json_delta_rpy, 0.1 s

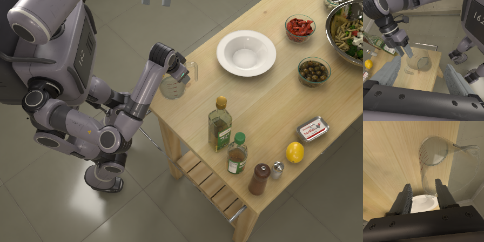R 499 -99 1058, 17 34 -93, -74 67 10, 50. L 417 74 1222, -11 -73 -67, -75 51 -43, 94. Camera 609 -853 2116, -8 48 -88, 100 6 -6

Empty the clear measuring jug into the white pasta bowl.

{"right": {"position": {"x": 0.8, "y": 1.8, "z": -8.9}, "grip": 0.39}}
